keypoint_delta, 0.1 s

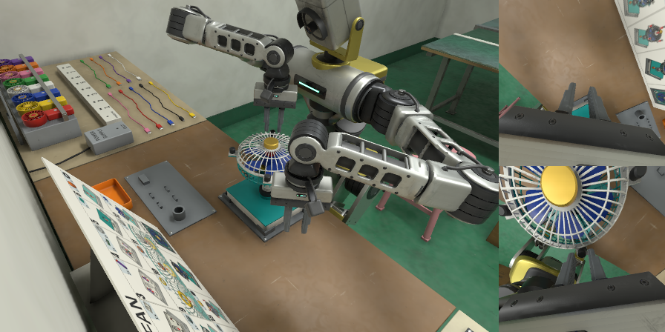R 78 514 839, 0 100 0, -99 0 12, 24. L 107 537 490, 0 100 0, -99 0 12, 24. Base. Camera 718, 1 62 79, 100 -2 0

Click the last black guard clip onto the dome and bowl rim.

R499473500 L500500500 B500500500
